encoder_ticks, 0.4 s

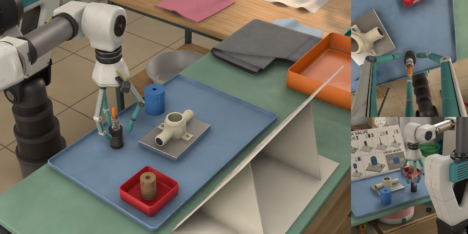R joints 107 42 -94 141 99 -86 -116, 399 -76 58, 0 0 -100, -83 -56 0, 46, tips 0 -30 199, 26 15 200, -25 15 200. Torso joints 282. Camera 1081 -842 843, -44 67 -59, 84 54 -1
3266,2528,984,3651,3171,1065,733,46,0,-30,199,26,15,200,-25,15,200,282

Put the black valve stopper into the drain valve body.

3266,2528,984,3653,3171,1065,735,31,0,-23,199,19,11,199,-17,10,200,282
